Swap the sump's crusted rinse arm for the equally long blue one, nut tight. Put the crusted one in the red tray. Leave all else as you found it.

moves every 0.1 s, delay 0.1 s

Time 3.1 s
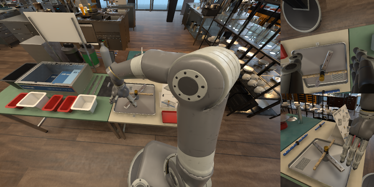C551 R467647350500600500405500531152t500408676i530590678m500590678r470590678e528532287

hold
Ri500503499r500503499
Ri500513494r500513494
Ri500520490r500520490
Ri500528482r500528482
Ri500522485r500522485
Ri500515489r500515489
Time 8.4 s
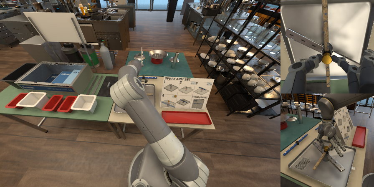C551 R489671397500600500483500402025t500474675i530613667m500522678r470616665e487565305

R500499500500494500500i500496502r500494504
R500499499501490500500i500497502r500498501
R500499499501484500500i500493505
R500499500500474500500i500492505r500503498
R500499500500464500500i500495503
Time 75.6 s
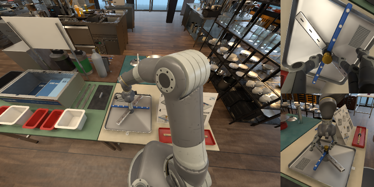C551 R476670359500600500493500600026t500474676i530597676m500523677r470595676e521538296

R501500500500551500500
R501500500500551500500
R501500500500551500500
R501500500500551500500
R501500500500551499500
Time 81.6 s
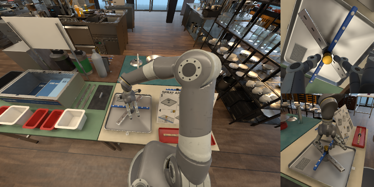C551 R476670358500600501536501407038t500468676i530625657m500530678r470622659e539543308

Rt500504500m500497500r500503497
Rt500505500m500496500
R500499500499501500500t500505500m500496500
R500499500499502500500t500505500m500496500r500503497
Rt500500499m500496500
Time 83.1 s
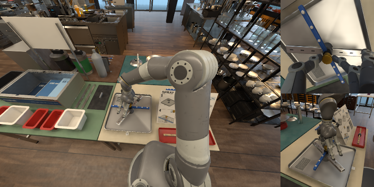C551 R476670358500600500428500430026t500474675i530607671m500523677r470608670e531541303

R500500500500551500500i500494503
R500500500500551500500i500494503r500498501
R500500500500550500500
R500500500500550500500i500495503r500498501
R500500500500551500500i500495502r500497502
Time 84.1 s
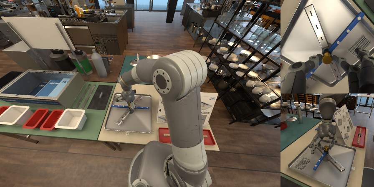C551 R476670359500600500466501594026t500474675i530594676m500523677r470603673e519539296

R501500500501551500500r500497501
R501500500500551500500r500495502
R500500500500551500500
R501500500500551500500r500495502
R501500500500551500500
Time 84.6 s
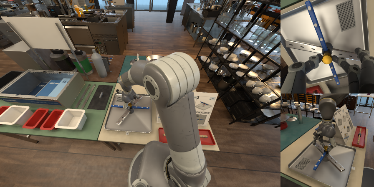C551 R476670358500600500561500579026t500474675i530594676m500523677r470598675e513539292

R501500500500550500500
R501500500500550500500
R501500500500551500500
R501500500500551500500
R501500500500551500500
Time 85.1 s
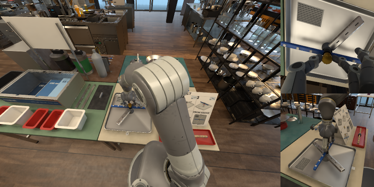C551 R477670358500600500600500502026t500474675i530594676m500523677r470596676e508539289

R501500499500551499500
R501500499500550499500
R501500499500550500500e483505489
R501500499500550500500
R501500499500542499500
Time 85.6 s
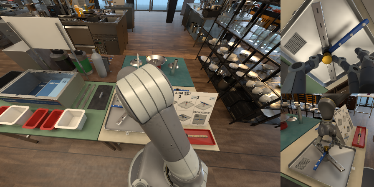C551 R476670358500600500557500418026t500474675i530594676m500523677r470596676e500541284

R501500499500531499500
R501500499500518500500e490504494
hold
hold
Rt500511497m500486495r500499501
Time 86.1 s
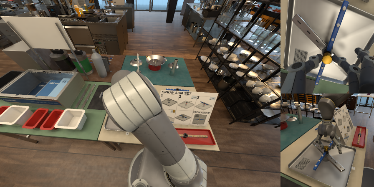C551 R476670358500600500519500402026t500474675i530594676m500523677r470596676e494543280

R501500499500497500500t500504499m500494499r500499500e496501498
R501500499500492500500t500499500m500501500r500500499e495502497
R501501499500484500500t500498500m500502500r500501500
R501501500500468500500t500497500m500503500r500501500
R500500500500454500500m500503500
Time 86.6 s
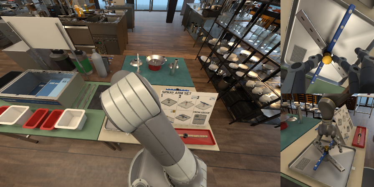C551 R477670358500600500546500411031t500471676i530594676m500525677r470596675e495543281

R500499500500449500500t500498500i500504498r500503498
R500499500500448500500i500506498r500505497
R500500500500448500500t500498500i500517491m500502500r500516491
R500500500500448500500i500517490r500520488
R500500500500448500500i500516490r500519488
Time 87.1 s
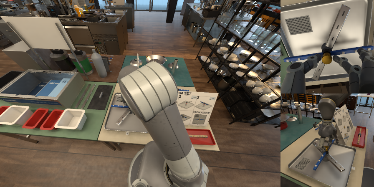C551 R477670358501600500600499492036t500469676i530608669m500528677r470609668e504540286

R500499501500449501500i500513491r500513491
R500499500499449501500i500509494m500501501r500508494
R500500500499448500500i500508494r500504496
R500500500500449500500i500505496
R500500500500449500500i500503497r500502498
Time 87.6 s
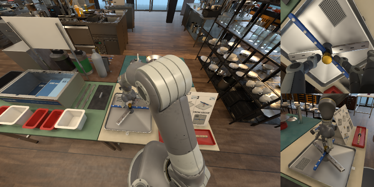C551 R476670358500600500559500581038t500468676i530623658m500530678r470623658e511539290

R500500500500449500500
R500500500500449500500
R500500500499448500500
R500499500499448500500
R500499500500449500500
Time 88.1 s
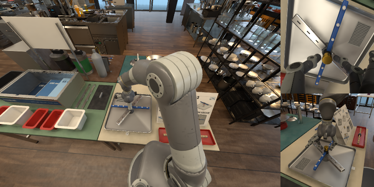C551 R476670359501600500462500593038t500468676i530624657m500530678r470625657e518539295

R500500499500449500500
R500500499500448500500e508501506
R500500500499448500500
R500500500499449500500
R501500500500449500500
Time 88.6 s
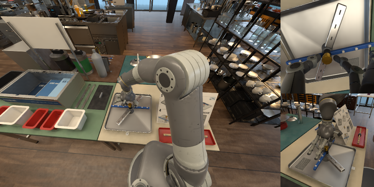C551 R476670358500600500401500517038t500468676i530624657m500530678r470625657e524539298

R501500500500449500500
R500500499500449500500
R500500500500449500500
R500500500500448500500
R500500500499448500500
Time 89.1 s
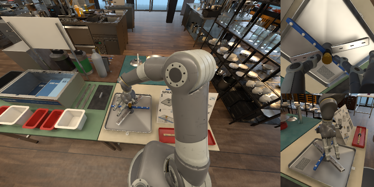C551 R476670358500600500434500425038t500468676i530624657m500530678r470625657e531540302

R501500500499449500500
R501500500500449500500
R500500499500450500500
R500500500500459500500
R500500501500470500500
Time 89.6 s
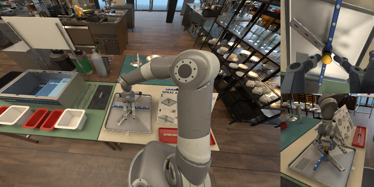C551 R476670358500600500522500403038t500468676i530624657m500530678r470625657e537543307

R500500500500484500500
hold
hold
hold
Rt500505500m500494500
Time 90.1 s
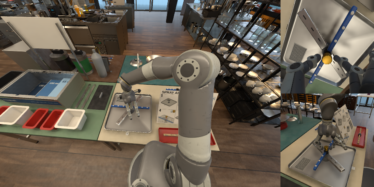C551 R476670358500600500536500407038t500468676i530624657m500530678r470625657e538543308

R500499500500501500500
R500499500500502500500t500505500m500494500
Rt500505500m500495500
R500500500500502500500t500503499i500499501m500494498r500499501
R500500500500505500500t500508497i500495504m500487495r500494505
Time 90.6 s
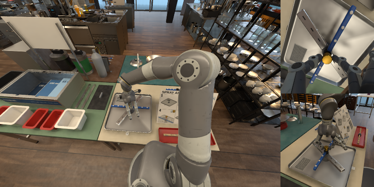C551 R476670358500600500534500406029t500473676i530624657m500525679r470625657e538543308

R500500499500514500500t500512496i500493506m500480492r500493506
R500500500500524500500t500513495i500492506m500479492r500493506
R500500500500536500500t500514495i500492506r500492506
R500499500500545500500i500492506r500492506
R500499500500549500500t500513496i500492505r500492506
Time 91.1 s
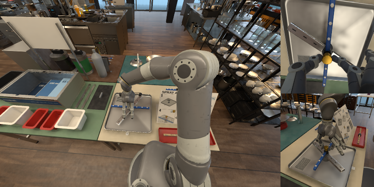C551 R476670358500600500478500402026t500474675i530614665m500523678r470614666e534542305

R500500500500550500500i500492505r500492505
R500499500500551500500i500492505r500492505
R500499500500550500500i500492505r500493504
R500500500501550500500i500492504r500492504
R500500500501550500500i500492504
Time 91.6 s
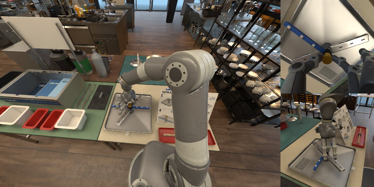C551 R476671358500600500406500465026t500474675i530602672m500523678r470603672e528540301

R500499500500550500500i500493504r500494503
R500500500500550500500i500495503r500494503
R500500500500550500500
R500500500500550500500
R501500500500550500500
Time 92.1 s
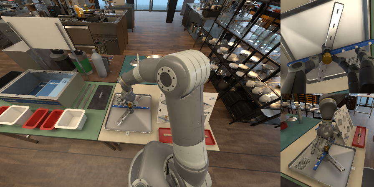C551 R476671358500600500419500558026t500474675i530595676m500523678r470595676e522539297

R501500500500551500500
R501500500500551500500
R501500500500550500500
R501500500500550500500
R501500500500550500500
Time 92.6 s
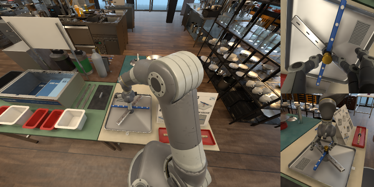C551 R476671359500600500504500600026t500474675i530595676m500523678r470595677e516539294

R501500500500550500500
R501500500500550500500e486500490
R501500500500550500500
R501500499500550499500
R501500499500550499500
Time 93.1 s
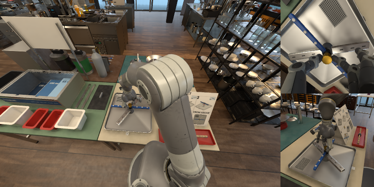C551 R477671359500600500580501560026t500474676i530595676m500523678r470595677e511539290

R501500499500550500500
R501500499500551500500
R501500499500550499500
R500500499500550499500
R500500499500550500500
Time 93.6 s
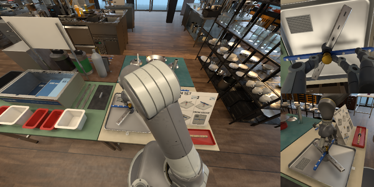C551 R477671358500600500590500457026t500474676i530595676m500523678r470595677e502540285

R500500499500550500500
R500500499500548499500
R500500499500541499500
R500500499500530500500
R500500500500516500500
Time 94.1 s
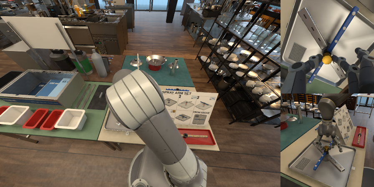C551 R476671358500600500529500404026t500474676i530595676m500523678r470595677e495543281

hold
hold
R501500500500499500500t500510497m500485495
R501500500500497500500t500503499m500495499
R500500500500492500500t500499500m500501500
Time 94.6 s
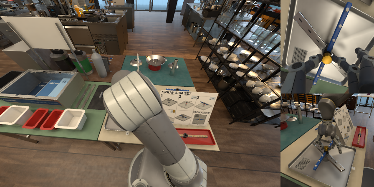C551 R476671358500600500527500404026t500474676i530595676m500523678r470595677e494543281

R500500500500485500500t500498500m500502500
R501500500500469500500t500497500m500503500
R501500500500455500500t500496500m500504500
R500500500500449500500t500496500
R500500500500449500500t500498500i500504498m500503500r500504498
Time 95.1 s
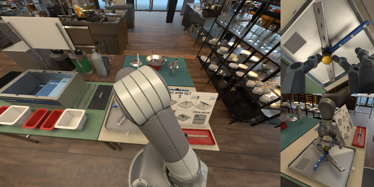C551 R477671358500600500574500433034t500470676i530595676m500527678r470595677e499541283

R500499500500449500500i500515492r500516491
R500499500500449500500i500519489r500520488
R500500500500449500500i500522486r500519488
R500500500499449500500i500516489r500515490
R500500500499449500500i500511491r500511492
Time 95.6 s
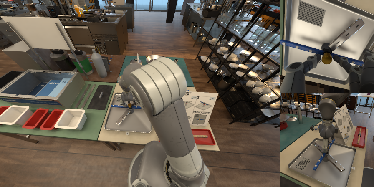C551 R476671358501600500593499536038t500468676i530619662m500529678r470617663e508539289

R500500501500449501500r500507494
R500500500500449501500i500504497
R500499500499449500500r500501499
R500499500499449500500r500505496
R500500500500449500500i500502498r500505496
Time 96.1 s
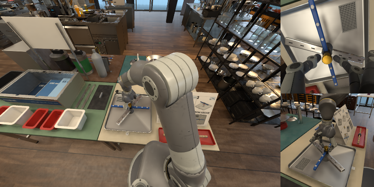C551 R476671359500600500519500598038t500468676i530624657m500529678r470622660e515539293

R500500500500449500500r500503497
R500500500500449500500
R500500500500449500500r500501499
R500500499500449500500r500503497
R500500499500449500500
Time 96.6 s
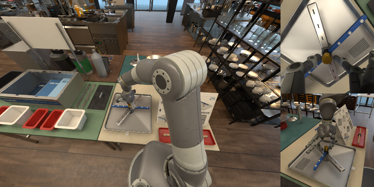C551 R476671358500600500427500568038t500468676i530625657m500529678r470623659e522539297

R501500500499450500500
R501500500499450500500
R500500500500449500500e508501505
R500500499500449500500
R500500499500449500500
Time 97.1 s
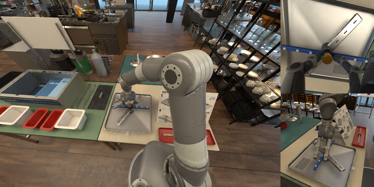C551 R476671358500600500401500485038t500468676i530625657m500529678r470622659e526540300

R501500501500449500500
R500500500500449500500
R500500500500449500500
R501500500500449500500
R501499500500449500500
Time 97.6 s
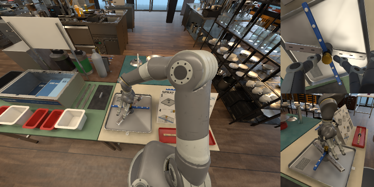C551 R476671358500600500470500405038t500468676i530625657m500529678r470622659e534542305

R500500500500451500500
R500500500500460500500
R500500500500470500500
R500500499500484500500
R500500500500496500500
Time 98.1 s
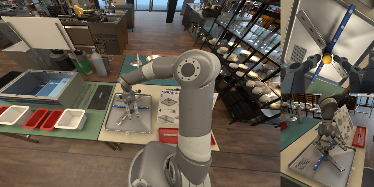C551 R477671358500600500536500407038t500468676i530625657m500529678r470622659e539544308

hold
hold
Rt500504500m500495500r500502498
R500499500500501500500t500512500m500488500
R500499500500502500500t500506498i500498502m500490497r500501499
Rt500502500i500500501m500499500r500503497
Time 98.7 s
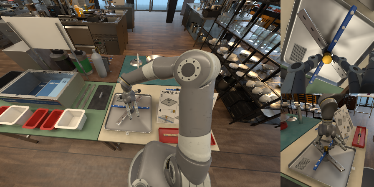C551 R476670358500600500534500406028t500473676i530625657m500524679r470621660e539544308

R501500500500502500500t500509497i500497503m500484494r500502498
R501500500500505500500t500520493i500495505m500469487r500499501
R500500500500514500500t500528488i500491507m500457478r500495504
R500500500500524500500i500491507m500459478r500492506
R500500500500537500500t500528488i500492506m500459478r500492506
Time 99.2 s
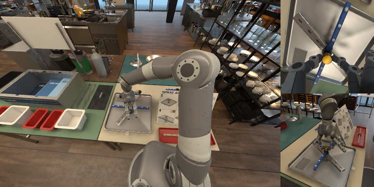C551 R476671358500600500513500401025t500474675i530616664m500522678r470616664e538543307

R500500500500548500500i500492505r500492506
R500499500500552500500i500492505r500492505
R500499500500553500500i500492505r500494504
R500500500500553500500i500492505r500498501
R500500500500553500500i500492505r500496502e485495490
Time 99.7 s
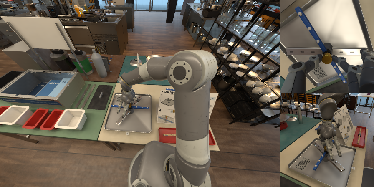C551 R476671358500600500424500435024t500475675i530605671m500522678r470606671e531541303

R500500500500553500500
R500500500500553500500
R500500500500552500500i500498501r500496502
R500500500500552500500r500496502
R500500500500553500500
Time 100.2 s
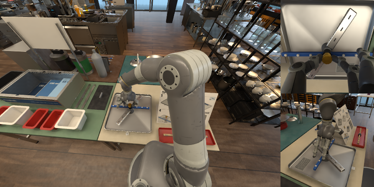C551 R476671358500600500405500532024t500475675i530599675m500522678r470601674e524539299

R500500500500553499500i500499500r500496502
R500500500500553499500
R501500500500553500500
R501500500500552500500i500498501r500498501
R501500500500553500500
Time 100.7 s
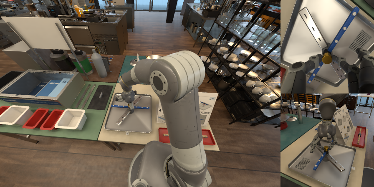C551 R476671359500600500480500598024t500475675i530598675m500522678r470597676e518539295

R501500500500553500500
R501500500500552500500
R501500500500552499500
R501500499500553499500
R501500499500553500500
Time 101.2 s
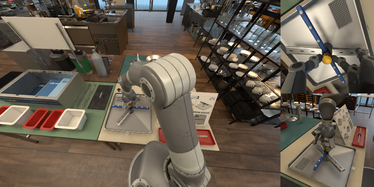C551 R477671358500600500574500567024t500475675i530596676m500522678r470596676e511539291

R501500499500553500500
R501500499500553500500
R501500499500552500500
R501500499500552500500
R500500499500552500500e483505490
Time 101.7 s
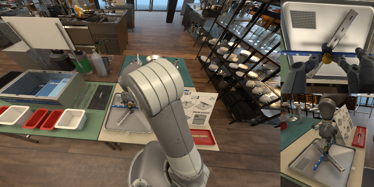C551 R477671358500600500596500471024t500475675i530596676m500522678r470596676e504540286

R500500499500547500500
R501500499500540500500
R501500499500532500500
R500500499500527500500
R500500499500522500500
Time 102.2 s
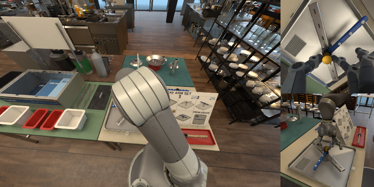C551 R476671358500600500551500414024t500475675i530596676m500522678r470596676e497542282

R501500499500516500500
R501500499500511500500
R502500500500507500500
hold
hold
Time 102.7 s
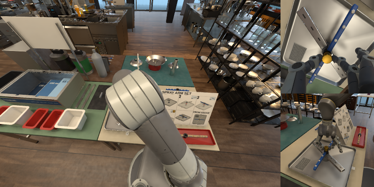C551 R476671358499600500536500407025t500474675i530595676m500522678r470596676e496543281

Rt500521492i500499500m500468486
Rt500507498m500488497
Rt500499500i500501500m500501500
R502498500t500498500i500501500m500502500
R502493501t500497500m500503500
R502485500t500497500m500504500
R500471498500495500500t500488500i500514492m500514500r500514492
R499461495500488500500t500481500i500521487m500520500r500517490
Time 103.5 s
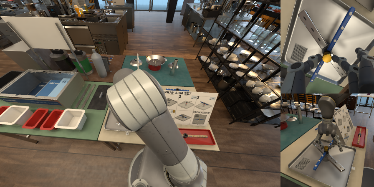C551 R477666358500600500536500407033t500470676i530596676m500526678r470596676e499540278

R499459489500473499500t500474500i500520487m500526500r500516490
R499460483500458499500t500474500i500515489m500525500r500515489
R498461481499451500500i500510492r500513490
R499462480499449500500i500507494r500510492
R499465482500452499500
